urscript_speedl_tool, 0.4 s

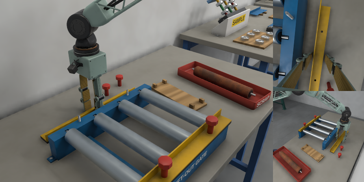R -176 585 855, 0 100 0, -73 0 68, 61. Base. Camera 611, 0 51 86, 100 1 0

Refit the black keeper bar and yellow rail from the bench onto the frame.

speedl(in_tool([0.000, 0.000, 0.001, 0.00, 0.00, 0.00]), a=5)
rq_move(242)
set_base([0.000, 0.000, 0.000])
